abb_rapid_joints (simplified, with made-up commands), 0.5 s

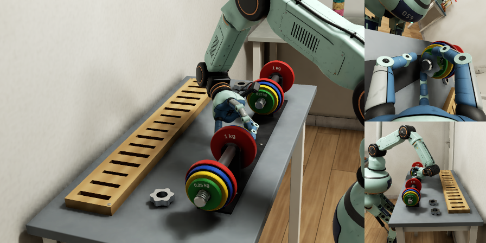R joints 34 53 83 21 105 -107, 304 -138 76, -57 74 -35, 63 67 39, 48, tips 0 -28 144, 32 4 145, -33 13 145. Torso joints 245. Base. Camera 1 927 635, 36 -83 -42, -93 -37 -6
MoveAbsJ [33.6,52.7,83.5,20.7,105.3,-107.3], v10, fine, tool0;
g_MoveTo 47.7;
Set_thumb [0.0,-27.8,144.1];
Set_index [32.0,4.5,144.6];
Set_middle [-32.8,13.3,145.1];
Set_torso [244.7];
Set_base [0.0,0.0,0.0];

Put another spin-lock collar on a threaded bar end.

MoveAbsJ [34.6,51.5,85.0,20.7,102.7,-110.9], v20, fine, tool0;
g_MoveTo 73.3;
Set_thumb [0.0,-43.6,146.4];
Set_index [38.6,22.4,146.3];
Set_middle [-39.0,23.1,146.5];
Set_base [-0.1,0.0,0.0];
